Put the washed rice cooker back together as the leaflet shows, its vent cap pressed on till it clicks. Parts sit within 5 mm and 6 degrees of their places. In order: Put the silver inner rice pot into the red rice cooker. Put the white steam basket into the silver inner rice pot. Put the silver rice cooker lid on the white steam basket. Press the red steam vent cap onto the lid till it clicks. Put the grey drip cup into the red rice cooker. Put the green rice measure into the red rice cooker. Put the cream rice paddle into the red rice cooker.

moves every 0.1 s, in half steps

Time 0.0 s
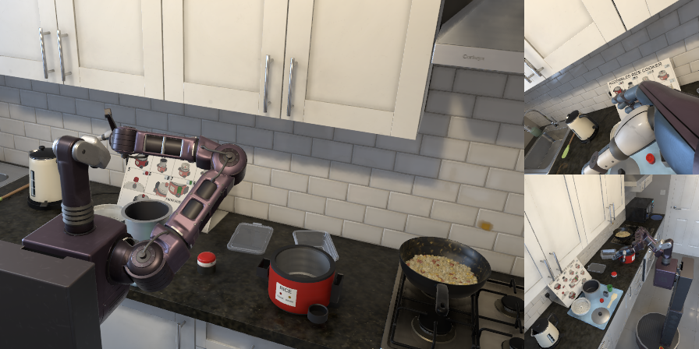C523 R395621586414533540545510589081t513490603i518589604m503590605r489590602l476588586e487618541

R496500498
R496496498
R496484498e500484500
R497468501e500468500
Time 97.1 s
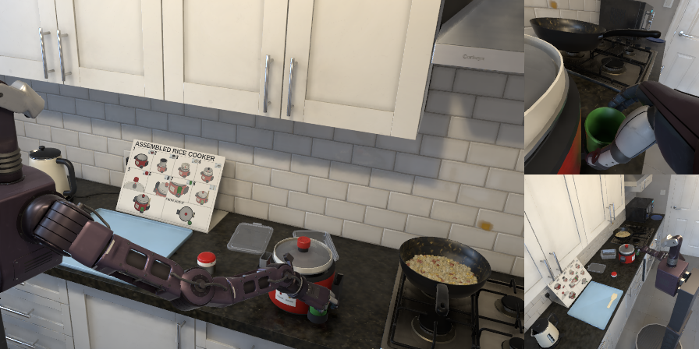C523 R555723547518585550597493477063t513502605i520577605m506577606r492534554l482532549e470675490

Rr500500502
Rr500500501l500500501
hold
R497488497t500498500i500502500m500502500
R493468491
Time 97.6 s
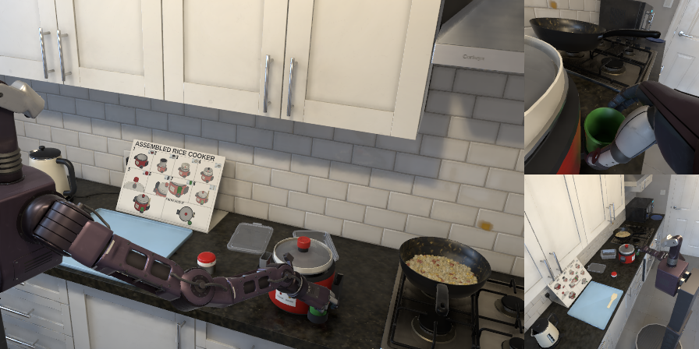C523 R555722547518585550597493477063t513502605i520577605m506577606r492534555l482532550e471675489

R491448485t500488499i500509500m500512500
R488436482e512492451
R489436485i500508498e514486456
R492446488
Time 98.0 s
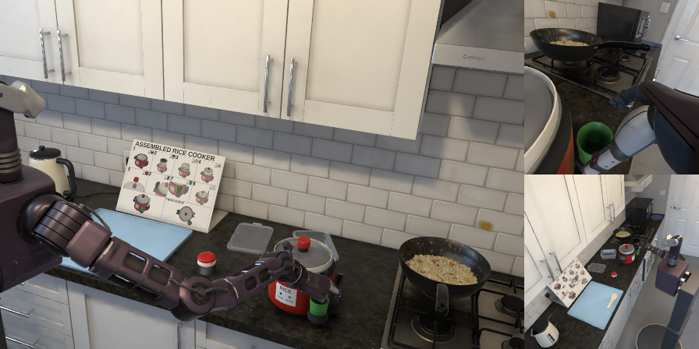C523 R553710543519585550597493476081t512491604i520586605m506589606r492534555l482532550e473674480

R494464493i500503499
R496482498
hold
hold
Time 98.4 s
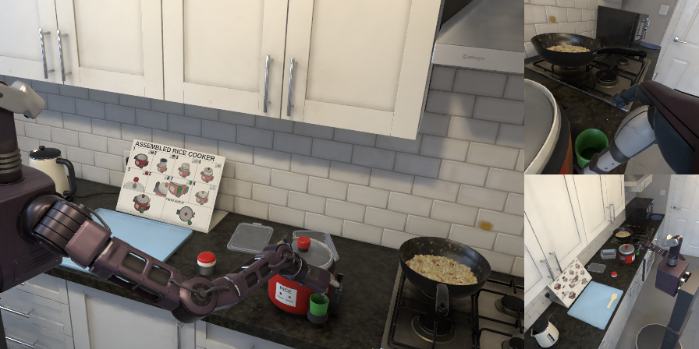C523 R553706542518585550597493476081t513490603i520589604m506589606r492534555l482532550e473673478

hold
hold
hold
R498500499
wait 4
Ri498500500m499485499
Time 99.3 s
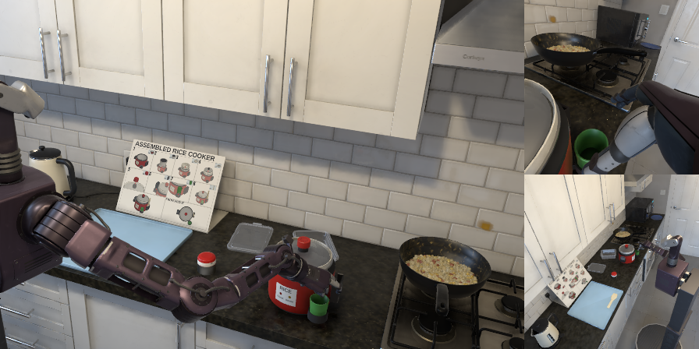C523 R553706542518585550597493477081t513490603i520589604m506589606r492534555l482532550e473673478

Ri495500500m498462488
Ri494500500m499452467
Ri495500500m501465461
Rm501485470
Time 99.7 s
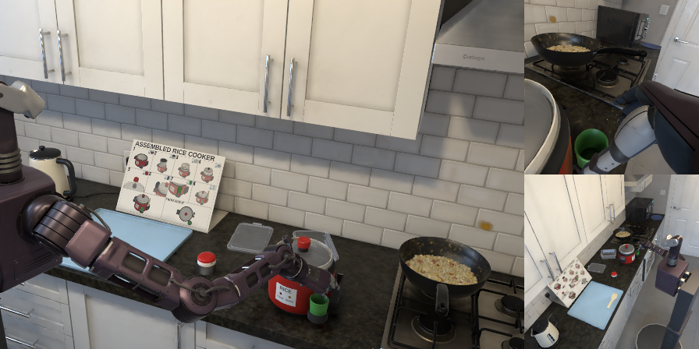C523 R553706542518585550597493477062t513490603i514589604m504540577r492534555l482532550e473673478

hold
Rm500499495
hold
hold
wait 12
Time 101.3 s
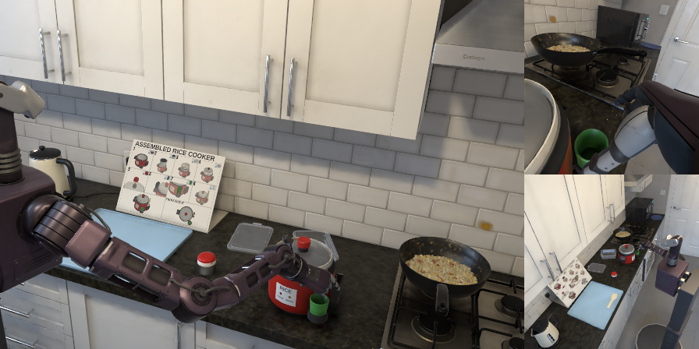C523 R553706542518585550597493477060t513490603i513589604m505537562r492534555l482532550e473673478

R476494505500494500500t500513501i500487501
R450490509500488500500t500516501i500483501
R424492516501482498500t500514501i500485501
R405496519500480500500t500512500i500487500
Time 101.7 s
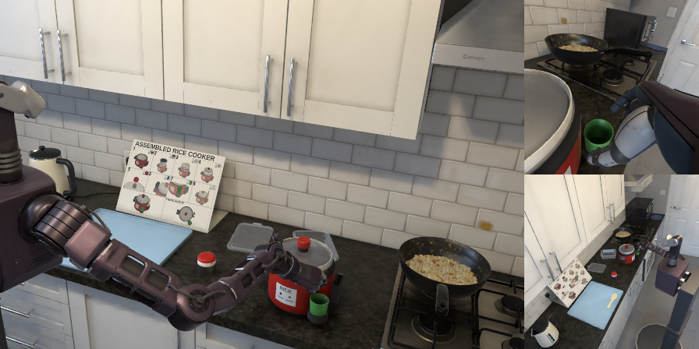C523 R544705544515585551598493484038t513504605i513574605m505537562r492534555l482532550e472675472

R393500522500478500500t500507500i500494500
R390502523500476500500t500506500i500495500
R388504524500474500500t500503500i500497500e485510463
R392504524499476502500t500503500e488506471
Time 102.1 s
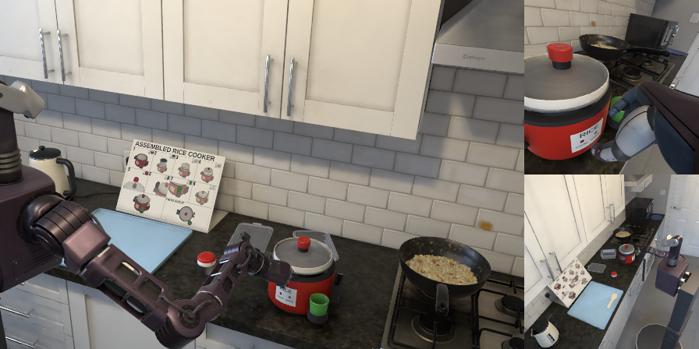C523 R522705549507585553600492500027t513512605i513566605m505537562r492534555l482532550e468679464

R390506525497476501500t500503500i500496500
R389508527499476502500t500502500i499500500
R391508528500476500500t500505499i500495499
R391506528500476500500t500500499i500501500
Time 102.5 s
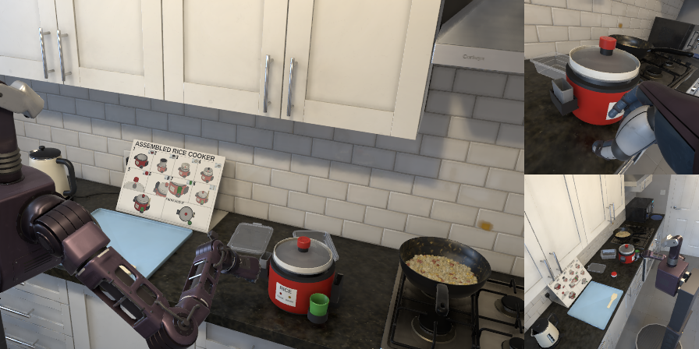C523 R499707554498585552598492517022t513515604i513563605m505537562r492534555l482532550e464682461

R392506530498476499500t500499500e484518506
R393508533497476501500e486518513
R394506536499476502500e483522521
R394506536499476502500e478526526
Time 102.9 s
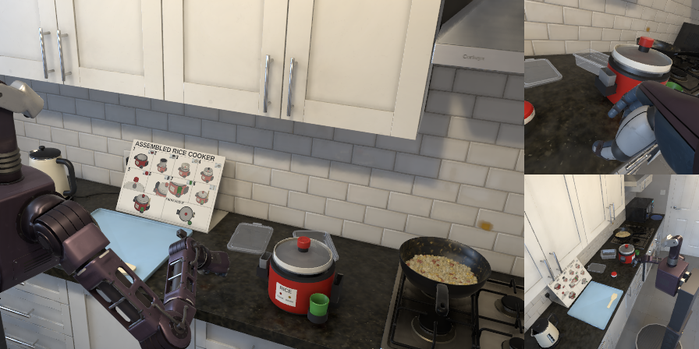C523 R476709561489586550594492534024t512514604i513564605m505536562r492534555l482532550e460687464

R397506539500476500500e476526531
R396506541500476500500e476526537
R398506542500478500500
R397506543500476500500
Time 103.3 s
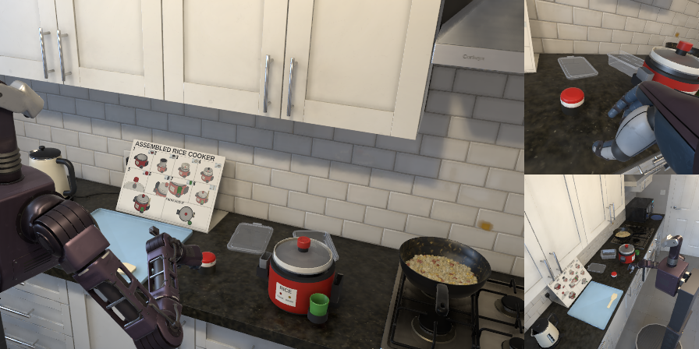C523 R454710569481586547587492549024t512514604i513564605m505536562r492534555l482532550e454693472

R400506547500476500500
R399506549497476501500
R398506550497476501500e468516560
R399506553500476500500e467510562
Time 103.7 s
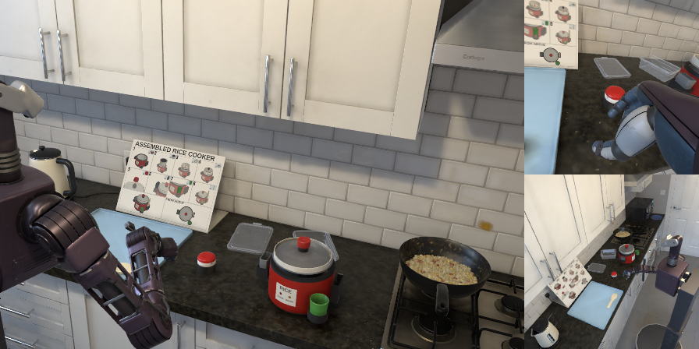C523 R433711579473586543577493563024t513514604i513564605m505536562r492534555l482532550e447698484

R403508555500478500500e465508561
R403506555500478500500
R405506555500476500500
R405508555500476500500
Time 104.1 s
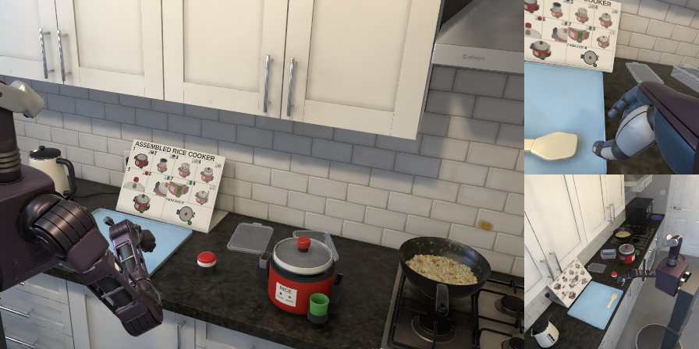C523 R412713590466586537565493575024t513514604i513564605m505536562r492534555l482532550e439699497

R404510557498476499500
R404512557500476500500e458490565
R404516557499476502500e458486563
R408520554499476502500e459480561
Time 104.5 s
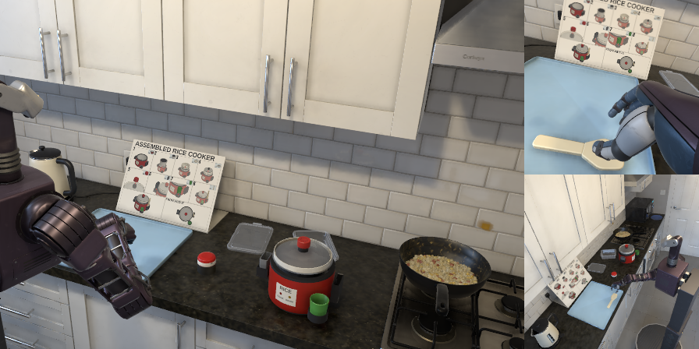C523 R392716602460587530551494586024t513514604i513564605m505536562r492534555l482532550e429697511

R411528551500476500500e475468565
R420534546500476500500e489458567
R445538533500480500500e498462551
R468538519500486500500e501472533
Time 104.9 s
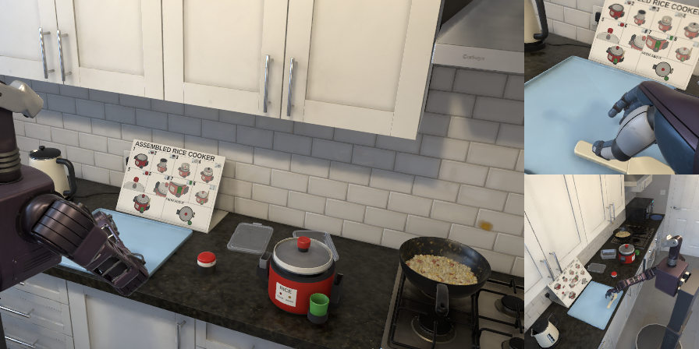C523 R375723612456587523536494593024t513514604i513564605m505536562r492534555l482532550e425690524

R488524508500492500500
R497508501
hold
hold
hold
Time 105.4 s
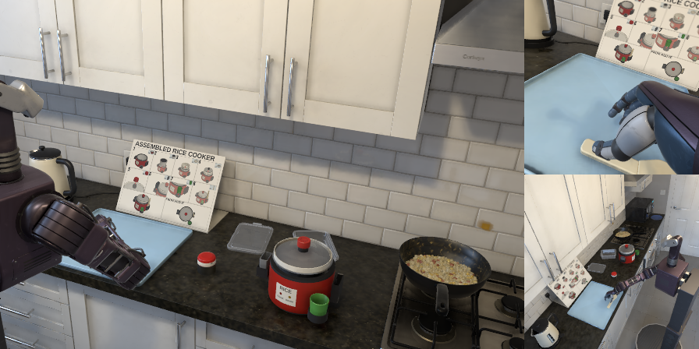C523 R374726613455587521533494594024t513514604i513564605m505536562r492534555l482532550e425688526

hold
hold
R501502498
hold
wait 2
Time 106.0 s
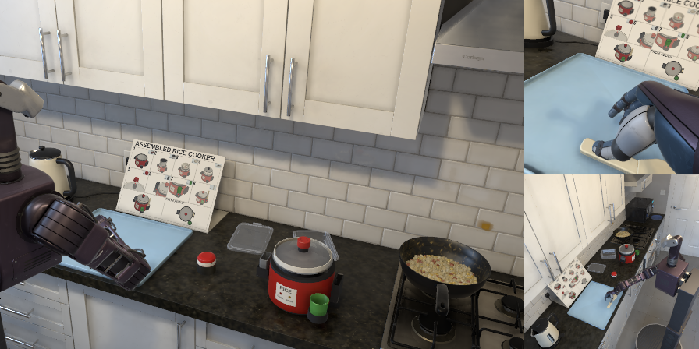C523 R374726613455587521533494594024t513514604i513564605m505536562r492534555l482532550e425688525

R494522500499500502500e498498506
R489544500t500501500i500499500e494494508
R487550501t500506499i500495499m500500499r500500499l500501499e489494511
R488548503498500499500t500503500i500497500m501500500r500500501l500501500e486494513
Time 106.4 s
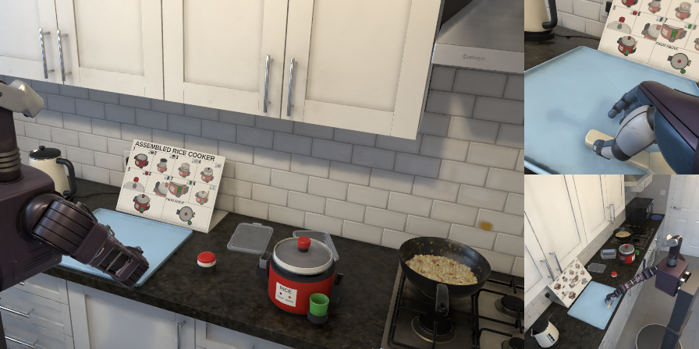C523 R372735613455587521533495594020t513517604i513562605m505536562r492534555l482533549e424688527

R490544502t500504500i500496500r500500499e486494513
R490538502t500499501i500502501m500500501r500500501l500500501e486492512
R494520500t500504500i500496500m500500499r500500499l501500500e491494507
R498506499t500499500i500501500m499500500r500500501
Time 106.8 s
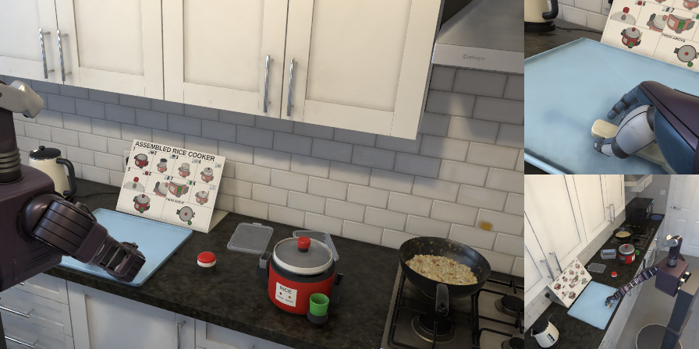C523 R371741613455587520533495594017t513518605i513560605m505536562r492534555l482533550e421686529

hold
Rt499505500i500495500m500500501
Rt499504500i500496500
Ri500495500
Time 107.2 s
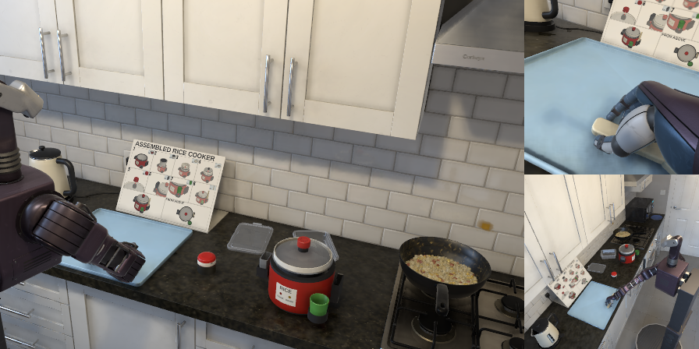C523 R371741613455587520533495594013t514521605i513557605m505536562r492534556l483533550e421686529

Rt499505500i500495500
hold
Rt499501500i500498500
Rt499505498i501494498m500500499r500500498l500500499
Rt499506498m500500497l500500498
Rt499509498i501492498r500500497
Rt499508499i500493499m500500497l500500498
Rm500500497r500500498l500500498
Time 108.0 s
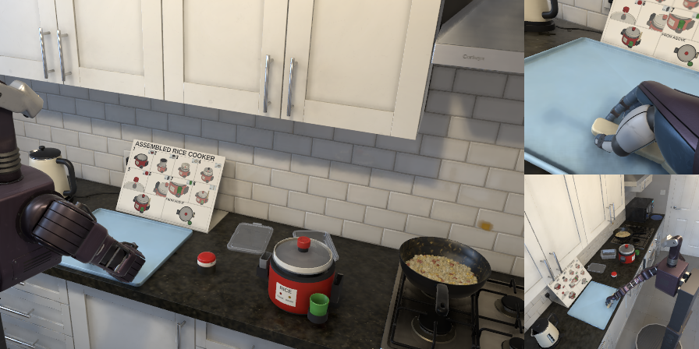C523 R371741613455587520533495594011t514522605i513554606m505536559r492534553l482533548e421686529

Ri501494499r500500498l500500498
Ri501493498m500500498r500500498
R500500500r500501498l500501499
R503484499499500493500m500501499l500501499
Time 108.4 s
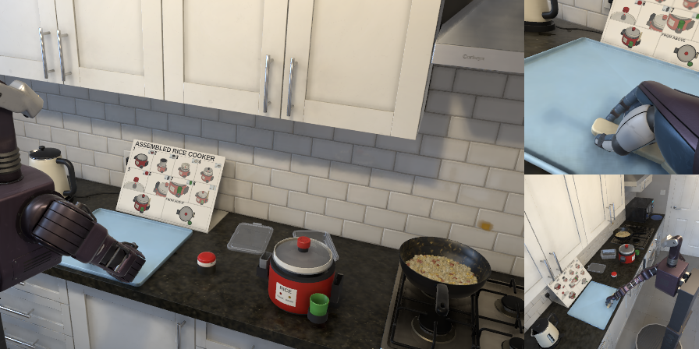C523 R371740613456587520533495594011t514522605i513554606m506537557r492534551l482534546e421686529

R507466499496500483500t499507498i501494498
R508448497493502475500t500506499i501495499
R510436496489502469500
R511432494489500469500m500499501l500499501e511456535
